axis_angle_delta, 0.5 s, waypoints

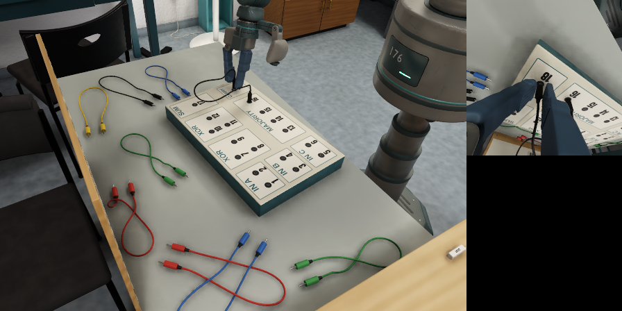R 581 -181 830, 24 22 -94, -55 83 5, 16. Base. Camera 942 641 1402, -28 -66 -70, -93 37 3

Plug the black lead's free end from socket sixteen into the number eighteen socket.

position: 0.4 -0.1 0.3; rotation: -0.52 0.85 0.01 13.6; gripper: 0.1
